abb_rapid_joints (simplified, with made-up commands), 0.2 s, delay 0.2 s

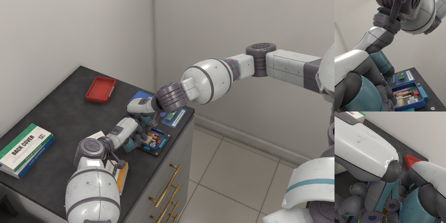R joints 79 38 -69 115 25 -88 73, 708 -70 913, 7 -1 -100, 99 -10 7, 0, tips 24 45 133, 28 70 136, 9 54 88. L joints 86 40 -79 90 137 -48 -64, 664 -23 924, -23 -52 -82, -14 85 -50, 0, tips 29 -54 100, 26 -61 154, 9 -54 93. Torso joints 477. Base. Camera 218 628 1911, 32 -60 -73, -88 -47 0
T_ROB_R: MoveAbsJ [79.0,37.9,-69.0,114.9,25.5,-88.0,73.3], v10, fine, tool0;
T_ROB_R: g_MoveTo 0.0;
T_ROB_R: Set_thumb [24.1,45.4,132.8];
T_ROB_R: Set_index [27.6,70.3,135.7];
T_ROB_R: Set_middle [8.5,54.3,88.1];
T_ROB_L: MoveAbsJ [85.7,40.4,-78.8,89.7,137.4,-48.0,-63.7], v10, fine, tool0;
T_ROB_L: g_MoveTo 0.0;
T_ROB_L: Set_thumb [29.2,-54.1,99.9];
T_ROB_L: Set_index [25.6,-61.2,154.0];
T_ROB_L: Set_middle [8.6,-54.4,93.1];
Set_torso [476.7];
Set_base [0.0,0.0,0.0];

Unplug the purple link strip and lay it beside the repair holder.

T_ROB_R: MoveAbsJ [80.3,38.0,-69.0,114.9,26.9,-88.3,73.2], v40, fine, tool0;
T_ROB_R: g_MoveTo 0.4;
T_ROB_R: Set_thumb [25.1,52.5,129.8];
T_ROB_R: Set_index [28.6,61.4,131.1];
T_ROB_R: Set_middle [8.5,54.3,85.8];
T_ROB_L: MoveAbsJ [85.4,39.4,-79.9,88.7,136.4,-47.6,-63.7], v80, fine, tool0;
T_ROB_L: Set_thumb [29.4,-55.1,99.8];
T_ROB_L: Set_index [23.6,-66.3,155.0];
T_ROB_L: Set_middle [8.3,-54.2,92.5];
Set_torso [475.4];
